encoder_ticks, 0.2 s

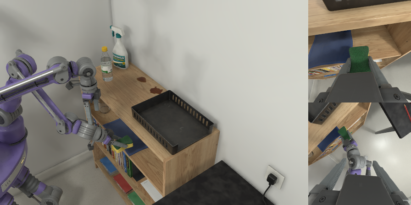R joints -31 19 69 -5 82 31, 436 85 459, 0 0 -100, 0 -100 0, 80. L joints -11 23 137 -44 56 68, 518 200 184, 55 45 -70, 65 -76 1, 48. Torso joints 254. Camera 863 -899 1351, -13 77 -62, 99 16 -1
1695,2263,2835,1994,2982,2405,80,1924,2305,3602,1553,2686,2820,48,254

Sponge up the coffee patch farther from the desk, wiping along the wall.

1694,2262,2836,1993,2982,2405,80,1918,2199,3562,1545,2701,2840,46,254
